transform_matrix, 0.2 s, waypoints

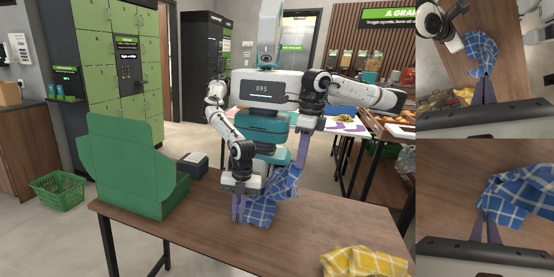R 559 47 14, 0 0 -100, -22 98 0, 12. L 481 214 228, 0 0 -100, -99 12 0, 2. Base. Camera 1186 205 558, -85 -38 -36, -42 91 2
right matrix: -0.976 -0.216 0.002 0.559 -0.216 0.976 0.001 0.047 -0.002 0.000 -1.000 0.014; gripper: 0.012
left matrix: -0.124 -0.992 0.000 0.481 -0.992 0.124 -0.002 0.214 0.002 0.000 -1.000 0.228; gripper: 0.002
base: 0.000 0.000 0.000

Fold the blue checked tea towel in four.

right matrix: -0.976 -0.216 0.002 0.560 -0.216 0.976 0.001 0.043 -0.002 0.000 -1.000 0.011; gripper: 0.008
left matrix: -0.123 -0.992 -0.001 0.481 -0.992 0.123 -0.002 0.214 0.002 0.001 -1.000 0.228
